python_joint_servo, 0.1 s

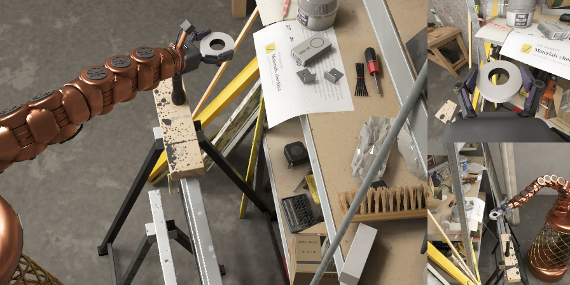R joints -60 8 30 19 31 -5 99, 754 380 1242, 83 49 -26, 51 -86 0, 81. Torso joints 648. Camera 627 -696 2397, 6 56 -83, 99 -12 -1
arm.servo_j([-1.046, 0.148, 0.518, 0.324, 0.534, -0.086, 1.732])
arm.gripper.move(0.081)
torso.move(0.648)

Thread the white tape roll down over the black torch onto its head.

arm.servo_j([-1.086, 0.159, 0.525, 0.342, 0.313, -0.111, 1.956])
arm.gripper.move(0.072)
torso.move(0.646)
